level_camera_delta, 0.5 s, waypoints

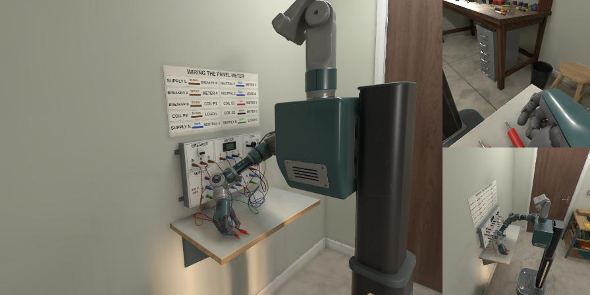R 31 457 811, 46 86 -22, -41 -1 -91, 17, tips 17 24 106, 17 70 108, 6 44 74, -10 40 66, -22 39 60. Base. Camera 474, -1 15 99, 100 6 0

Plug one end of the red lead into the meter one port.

R500520497501493501495t501504500i501496500m500500500r500500501l500500500 B500500500
